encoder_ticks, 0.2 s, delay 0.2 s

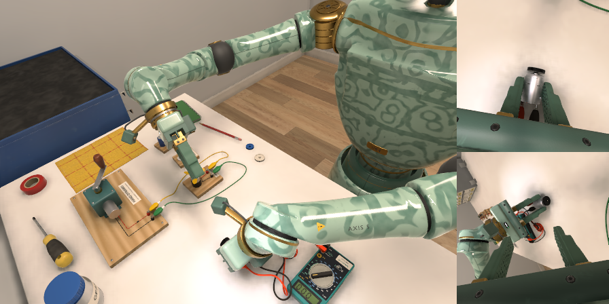R joints 92 40 -58 70 -97 95 -170, 664 -184 158, 8 74 -66, -21 -64 -74, 60. L joints 100 -2 -94 40 127 -72 144, 684 -62 21, 7 -46 -89, -100 1 -9, 27. Torso joints 161. Camera 841 163 572, -44 -57 -69, -74 67 -8
3093,2506,1384,2839,950,3128,118,60,3190,2028,983,2503,3495,1227,3688,27,161

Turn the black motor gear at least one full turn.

3093,2506,1384,2840,950,3127,118,60,3191,2039,990,2516,3498,1231,3687,22,161
